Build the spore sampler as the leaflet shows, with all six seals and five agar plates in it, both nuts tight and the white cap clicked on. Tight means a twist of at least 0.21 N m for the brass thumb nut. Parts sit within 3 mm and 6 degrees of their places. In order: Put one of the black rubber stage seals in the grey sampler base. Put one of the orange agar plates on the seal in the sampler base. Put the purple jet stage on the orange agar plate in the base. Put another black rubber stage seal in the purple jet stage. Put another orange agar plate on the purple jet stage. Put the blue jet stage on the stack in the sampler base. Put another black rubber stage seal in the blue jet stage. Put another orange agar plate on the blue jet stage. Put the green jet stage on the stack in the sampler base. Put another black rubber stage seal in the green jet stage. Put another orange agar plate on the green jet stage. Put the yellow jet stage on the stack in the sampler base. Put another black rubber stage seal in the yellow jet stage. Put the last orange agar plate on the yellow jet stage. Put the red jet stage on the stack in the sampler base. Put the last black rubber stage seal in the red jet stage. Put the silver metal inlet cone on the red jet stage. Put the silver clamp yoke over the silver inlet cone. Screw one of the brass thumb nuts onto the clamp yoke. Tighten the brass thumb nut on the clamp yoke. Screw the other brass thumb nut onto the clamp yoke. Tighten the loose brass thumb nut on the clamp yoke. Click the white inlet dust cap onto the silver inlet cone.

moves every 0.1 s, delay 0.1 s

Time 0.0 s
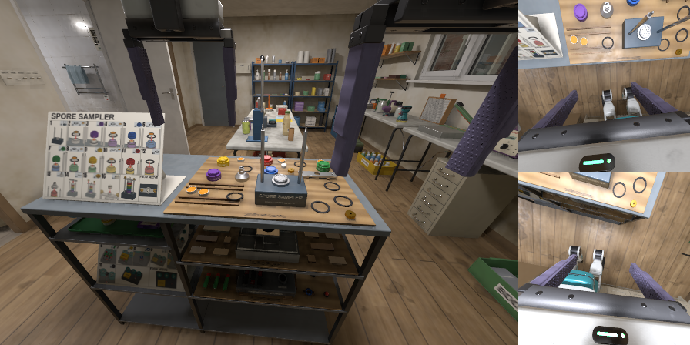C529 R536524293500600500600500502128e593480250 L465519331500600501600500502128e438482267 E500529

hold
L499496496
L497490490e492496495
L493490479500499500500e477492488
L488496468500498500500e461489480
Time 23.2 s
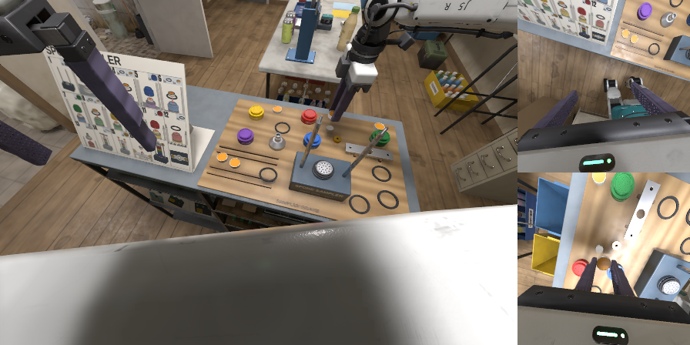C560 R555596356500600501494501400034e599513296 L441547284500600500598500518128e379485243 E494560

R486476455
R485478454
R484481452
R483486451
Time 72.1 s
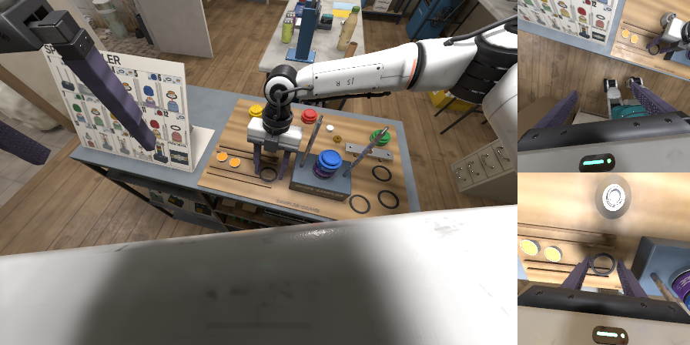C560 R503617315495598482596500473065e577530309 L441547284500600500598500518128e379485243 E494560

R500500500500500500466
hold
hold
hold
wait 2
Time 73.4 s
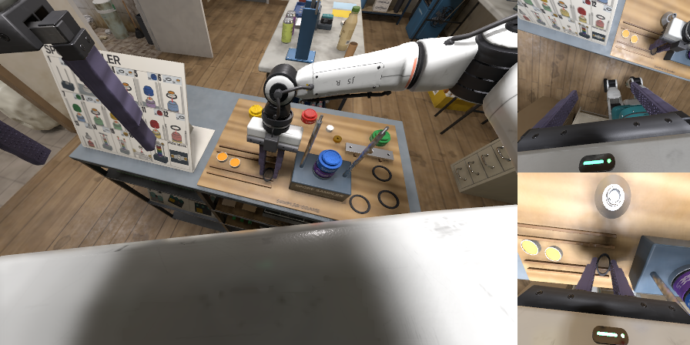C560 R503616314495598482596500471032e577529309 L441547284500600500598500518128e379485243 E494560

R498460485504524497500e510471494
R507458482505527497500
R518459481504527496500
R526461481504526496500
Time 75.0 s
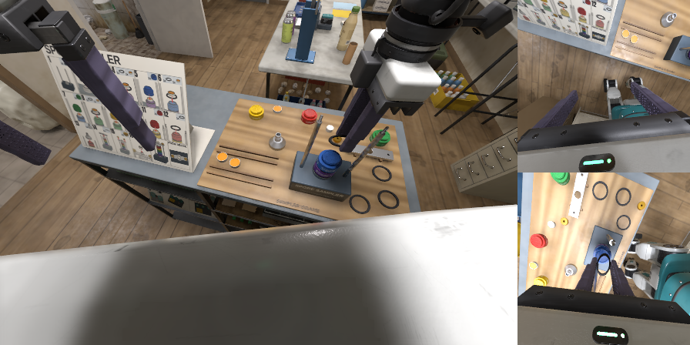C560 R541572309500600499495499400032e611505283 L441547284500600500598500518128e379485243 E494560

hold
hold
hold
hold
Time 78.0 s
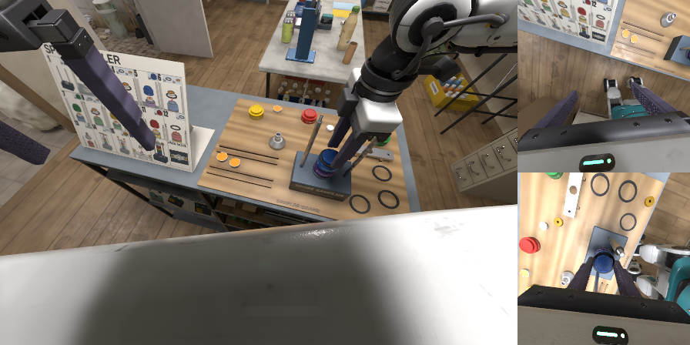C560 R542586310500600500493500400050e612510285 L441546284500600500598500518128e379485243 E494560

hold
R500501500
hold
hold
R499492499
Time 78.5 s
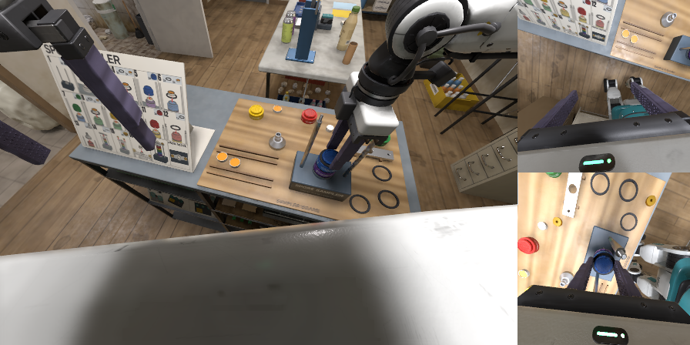C560 R542587310500600500493500400050e611510285 L441546284500600500598500518128e379485243 E494560

R497483497500503500500
R491480489500509500500
R482483480500516500500
R472490474500522500500e481481510
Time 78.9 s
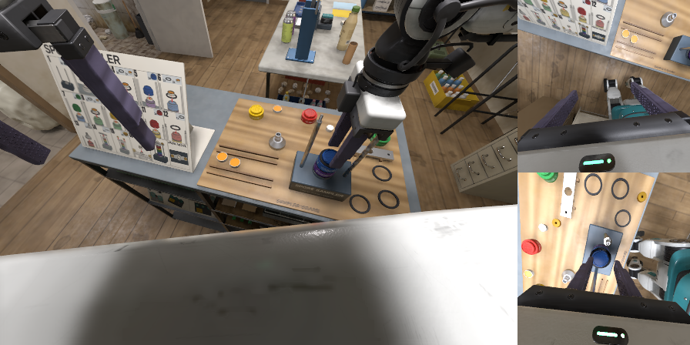C560 R539581307500600500483500401050e611508285 L441546284500600500598500518128e379485243 E494560

R465497473499526500492e472478515
R461505482499526500500
R459510493500523501500
R457514506500521501500
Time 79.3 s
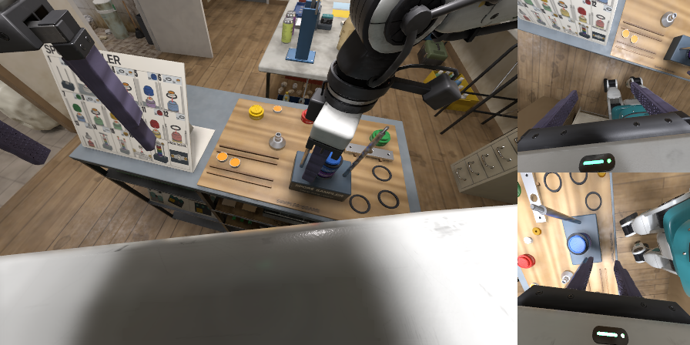C560 R523581297501600500448500414050e598499291 L441547284500600500598500518128e379485243 E494560

R456516517500520501500
R457517523500520501500
R459516527501520501500e457504516
R460517528501521501500e458506513
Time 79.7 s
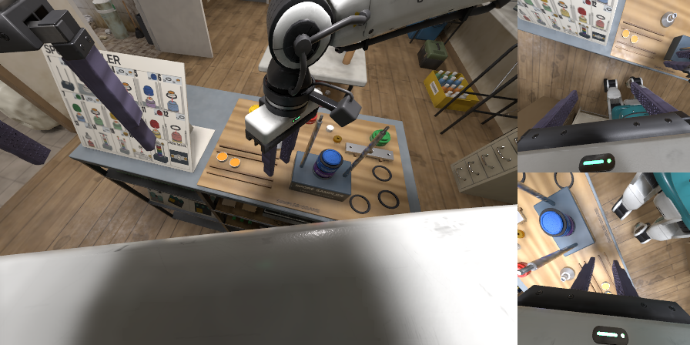C560 R504588304501600499424500435042e578499301 L441547284500600500598500518128e379485243 E494560

R460518529501521501500e459510511
R461519529501520501500
R463521529501520501500
R467523527501518501500
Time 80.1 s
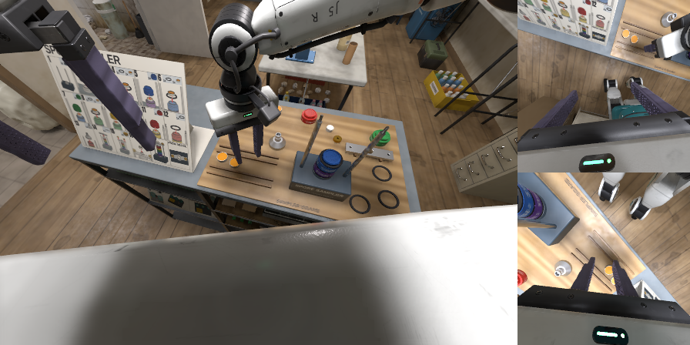C560 R486596316501600499408500461042e559503306 L441547284500600500598500518128e379485243 E494560

R472523523501515501500
R483521515501510501500
R493517507
R499510503
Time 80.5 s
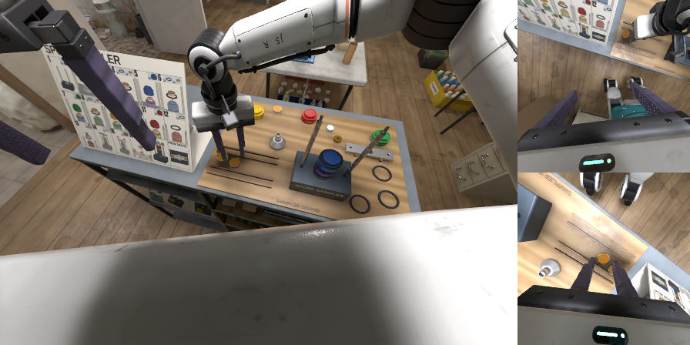C560 R476605324500600499402500480042e545512308 L441547284500600500598500518128e379485243 E494560

R500503501501500500500
hold
hold
hold
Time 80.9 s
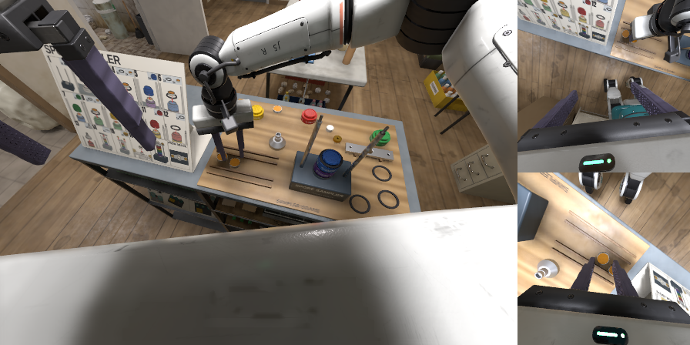C560 R476607324500600500402500480042e544513308 L441547284500600500598500518128e379485243 E494560

R501507501
R501514501
R500520501
R500521501
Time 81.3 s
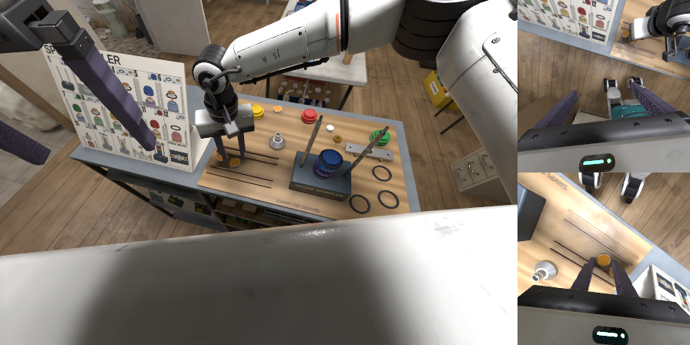C560 R476610324500600500402500480042e544515309 L441547284500600500598500518128e379485243 E494560

R500516500
R500510501
hold
R500501500
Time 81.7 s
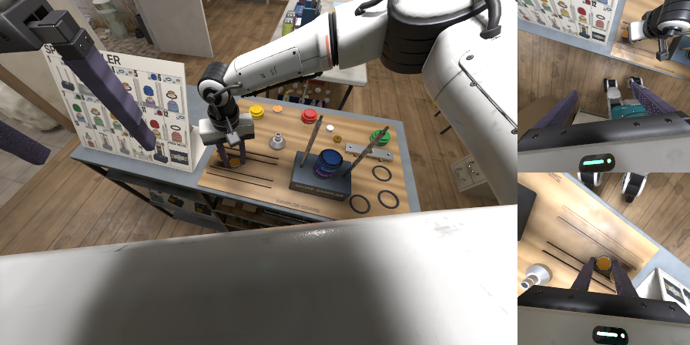C560 R476617325500600500402500480042e543519309 L441547284500600500598500518128e379485243 E494560

R500500500500500500488
hold
hold
hold
hold
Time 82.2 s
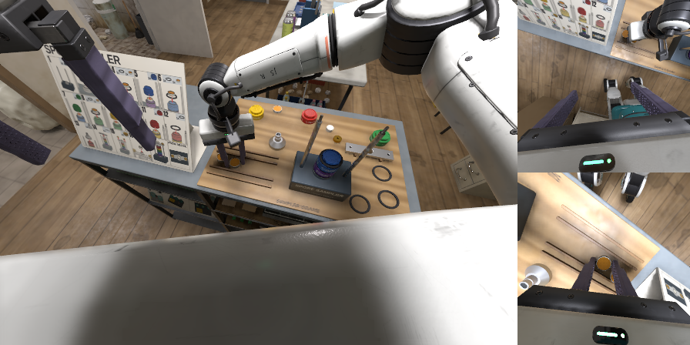C560 R476617325500600500402500480035e543519309 L441547284500600500598500518128e379485243 E494560

hold
R500499500500500500495
hold
R500500500
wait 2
R504491497500498500500
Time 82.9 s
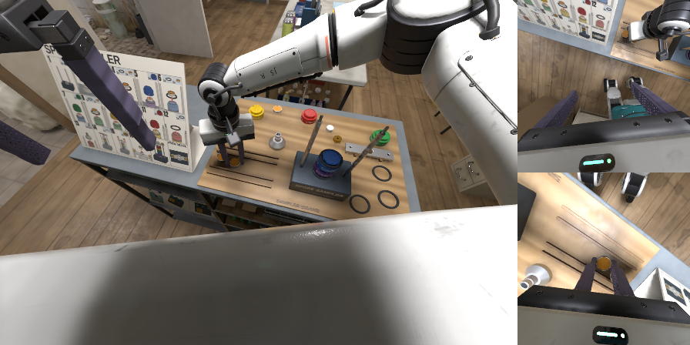C560 R476617325500600500402500480034e543519309 L441547284500600500598500518128e379485243 E494560

R510481493500495500500
R519473487500490500500
R528469481500485500500
R533466478499483500500
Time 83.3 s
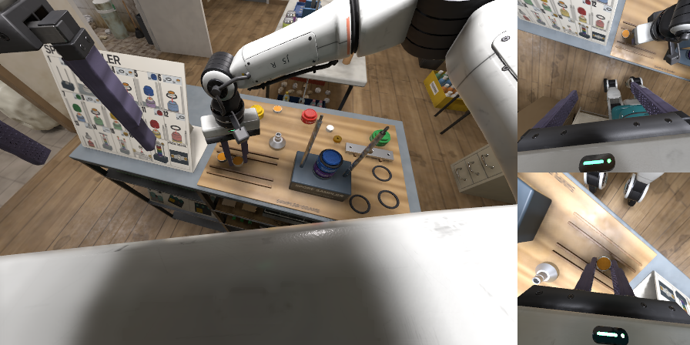C560 R481610321500600500404500472034e549513309 L441547284500600500598500518128e379485243 E494560

R535466476499482499500e538475491
R535467476499481499500e538476488
R535467476499480499500
R537467476499480499500
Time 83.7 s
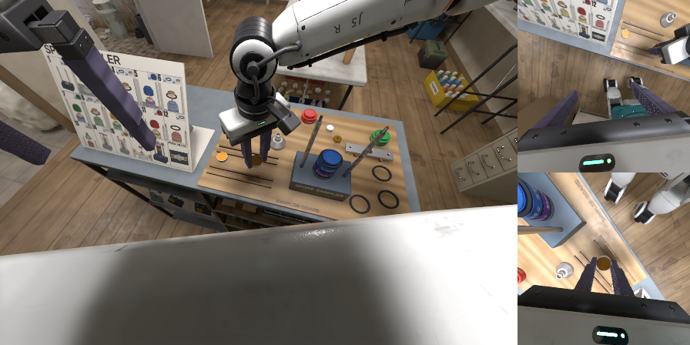C560 R496595312499600501415500447034e567502305 L441547284500600500598500518128e379485243 E494560

R538468477499479499500
R539469478498479499500
R540469481498479499500
R541470487499479499500
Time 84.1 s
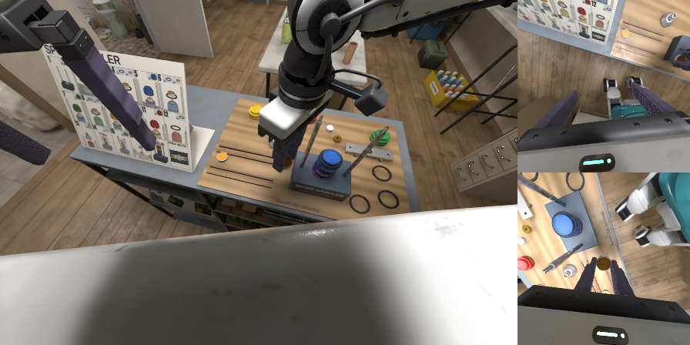C560 R512581302499600501436500423034e586496297 L441547284500600500598500518128e379485243 E494560

R541473495499478499500
R539481508499477499500e534509478
R537489519499476499500e527513483
R530499525500478499500e519515490
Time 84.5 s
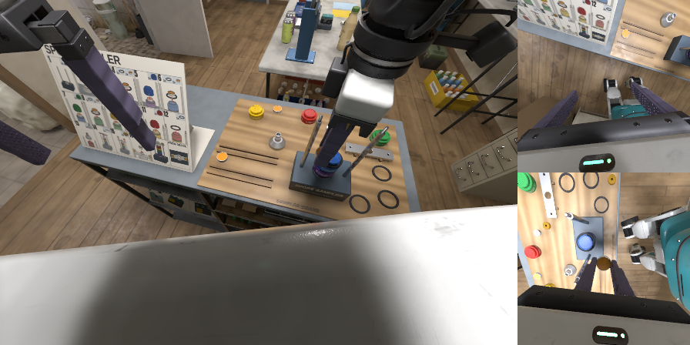C560 R530569300499600500466500406034e604499286 L441547284500600500598500518128e379485243 E494560

R523509524500482499500e511514496
R514515516500489499500
R506516507
R501510502501499500500
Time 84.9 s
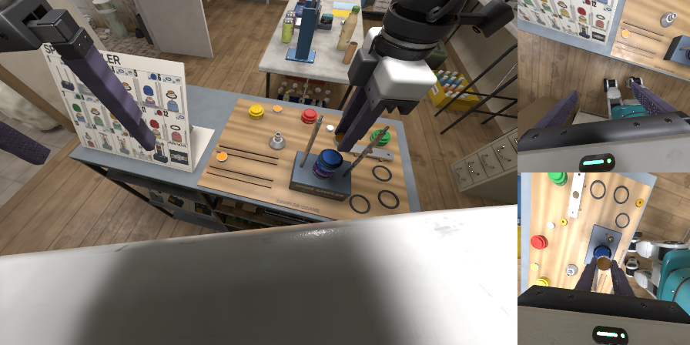C560 R540572310500600499492499400034e611505283 L441546284500600500598500518128e379485243 E494560

hold
hold
R500500500
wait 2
R500507500
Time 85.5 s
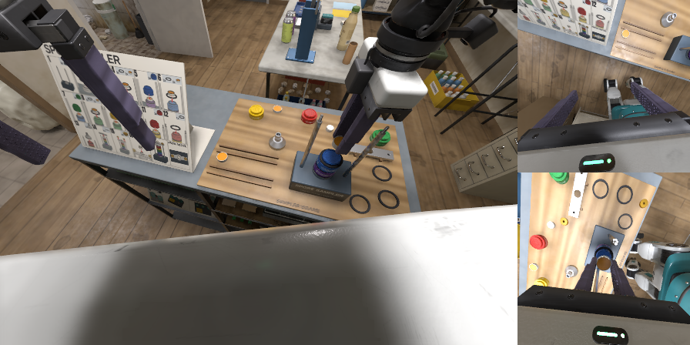C560 R541574310500600500493500400034e611506284 L441546284500600500598500518128e379485243 E494560

R500515500
R500521500
R499522501500500500500
R499518500
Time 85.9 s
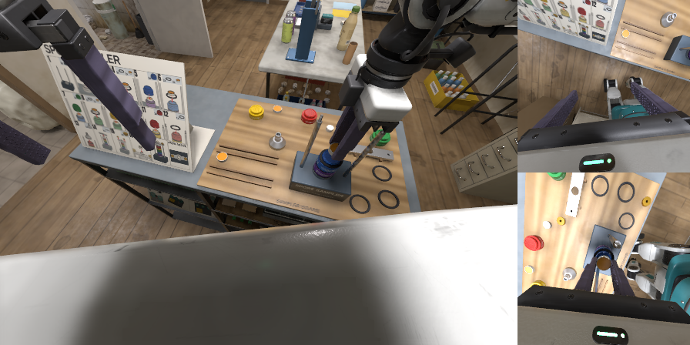C560 R541582310500600500493500400034e611508285 L441546284500600500598500518128e379485243 E494560

R500512500500500500512
hold
R500501500
hold
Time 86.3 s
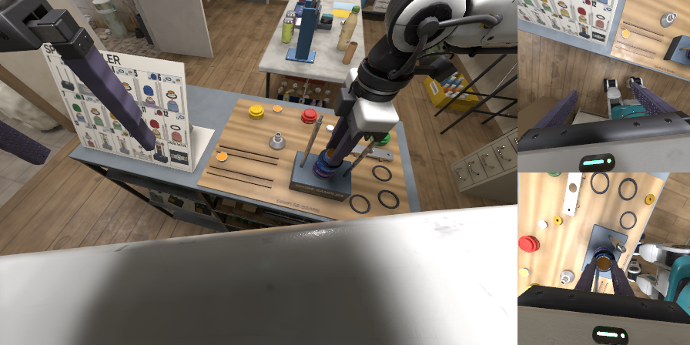C560 R540586310500600500493500400040e611511286 L441546284500600500598500518128e379485243 E494560

hold
hold
R500490501500499500500
R501481504500498500500
R505479515500493500500e498491498
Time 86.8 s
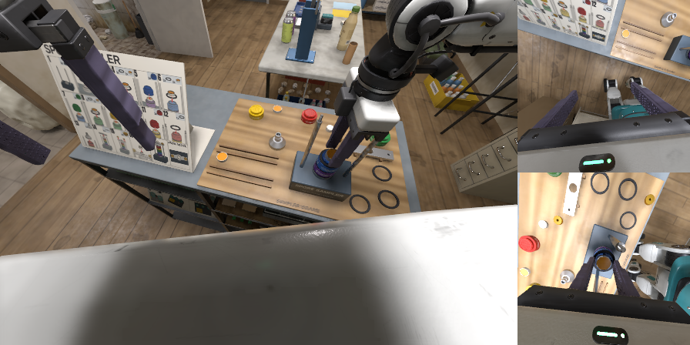C560 R540584310500600500493500400046e611510285 L441546284500600500598500518128e379485243 E494560

R509482527500488500500
R513489536500485500500
R514495541500482500528
R515501543500481500500
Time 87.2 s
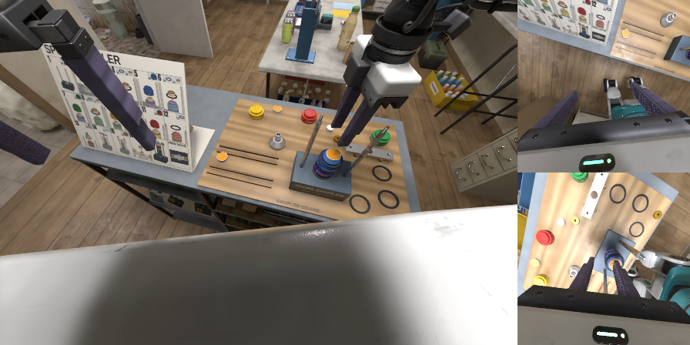C560 R544577321500600500509500400046e610508286 L441547284500600500598500518128e379485243 E494560

R515507544501482499500
R515511544501482499500e489505512
R515513544501481500500e487505513
R515515543501481500500
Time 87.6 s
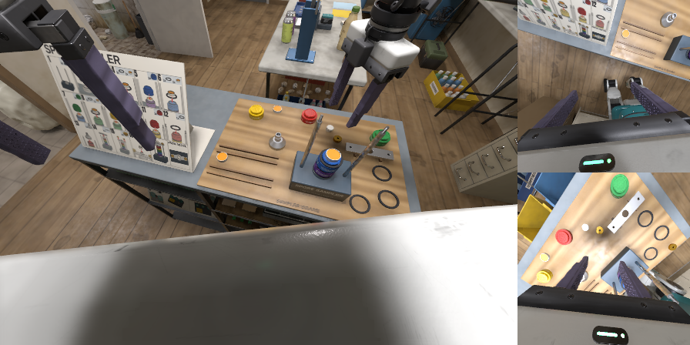C560 R549578338500600499534499406074e606511291 L441547284500600500598500518128e379485243 E494560

R514516542501482500500
R514518542501482500500
R514520541502482500500
R513524538502483499500
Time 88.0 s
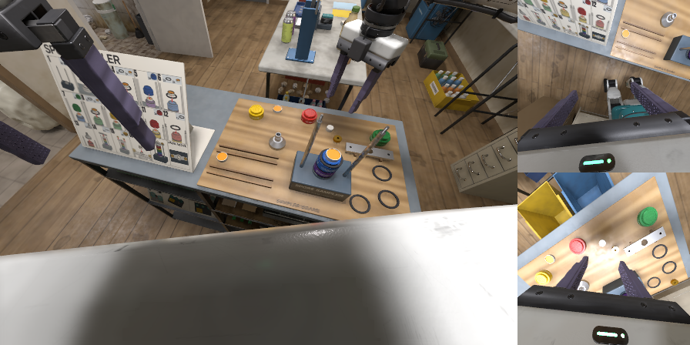C560 R556585357500600499559499419074e598516298 L441546284500600500598500518128e379485243 E494560

R511527532501485499500
R506525521501490500500
R502520510
R501511503
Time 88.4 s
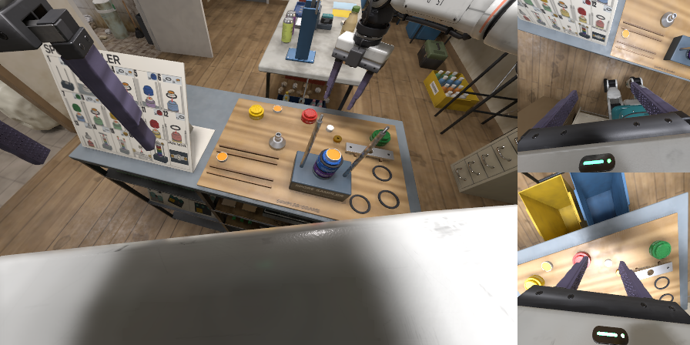C560 R561597372500600499577499436074e589523304 L441546284500600500598500518128e379485242 E494560

R500503500501500499500
hold
hold
B500500499
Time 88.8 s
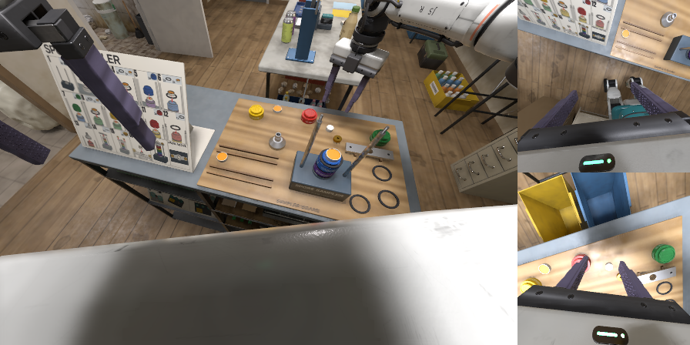C560 R561599373500600500578500437074e589524304 L441546284500600500598500518128e379485243 E494560

B500500490
B500500473
R502501500 B500500456
L502500501 B500500445
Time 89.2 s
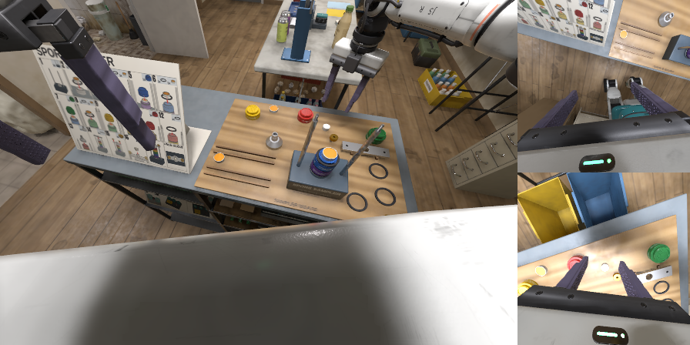C560 R561599373501600500578499437074e589524304 L441547284500600500598500518128e379485243 E494560

B500500441
R500500499 B500500444
B500500453
B500500468
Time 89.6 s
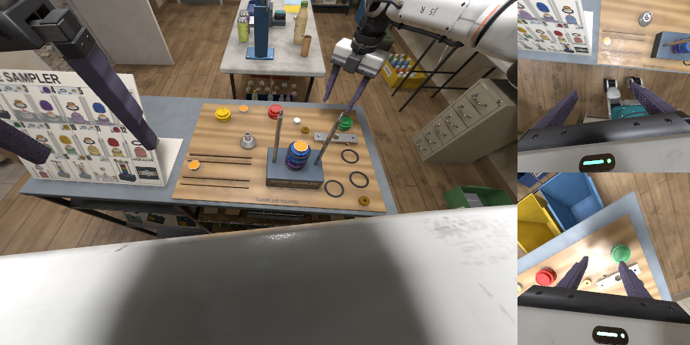C560 R562600373500600500578500437074e589524304 L441546284500600500598500518128e379485243 E494560

R499499501 L499500499 B500500486
R497499501
hold
hold
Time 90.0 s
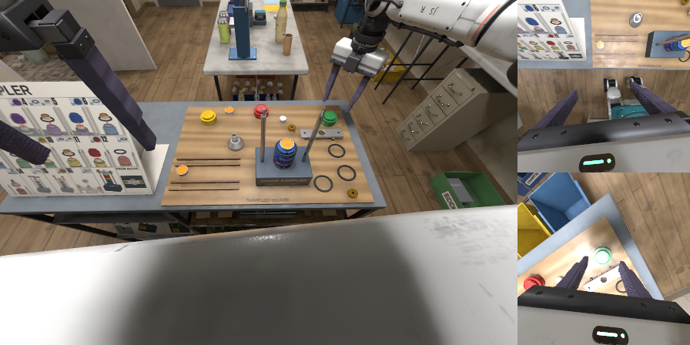C560 R561599373500600500578500437074e589524304 L441546284500600500598500518128e379485243 E494560

hold
hold
hold
hold
hold
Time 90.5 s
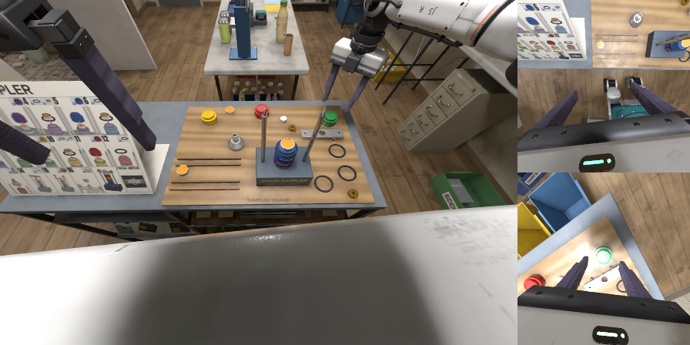C560 R561599373500600500578500437074e589524304 L441546284500600500598500518128e379485243 E494560

hold
R500510500
R500522500
R500532500
R500536500
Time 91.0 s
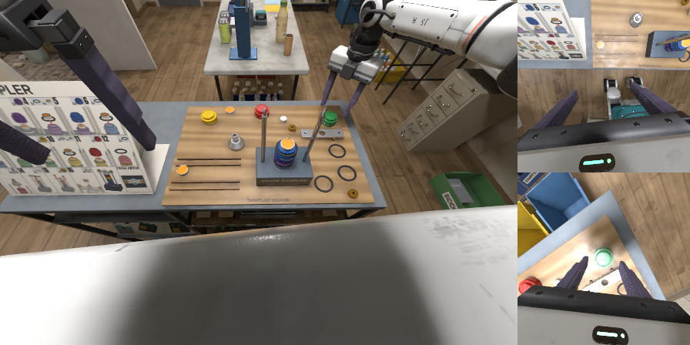C560 R561606373501600500577500437074e589526304 L441546284500600500598500518128e379485243 E494560

R500529500
R500517500
R500507500
hold
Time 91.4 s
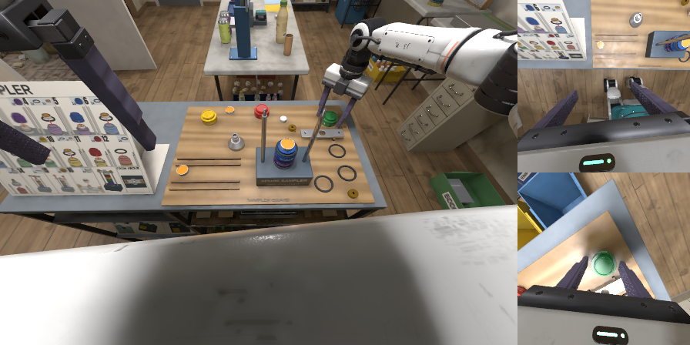C560 R561616373500600500578500437074e587532305 L441546284500600500598500518128e379485243 E494560

hold
R501500500500500500478
hold
R500500500
hold
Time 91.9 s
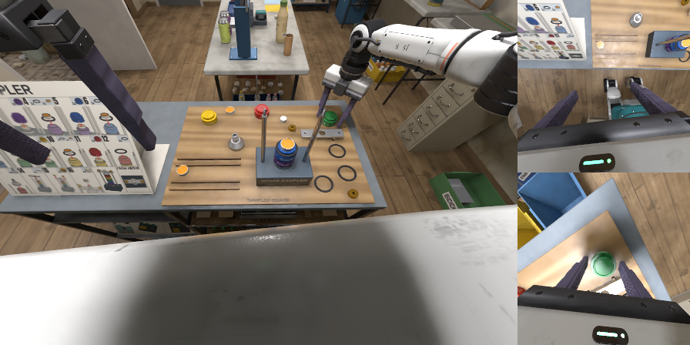C560 R561617373500600500578500437074e587533305 L441546284500600500598500518128e379485243 E494560

hold
hold
hold
R500500500500500500493
R500500500500500500504
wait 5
R499490499
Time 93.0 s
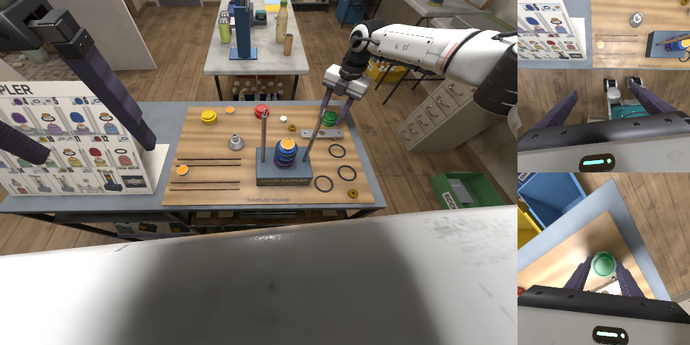C560 R561617373501600500578499437057e587533305 L441546284500600500598500518128e379485243 E494560

R496478497500501500500
R487467490500504500500
R478462483500507500500
R473462479500508500500
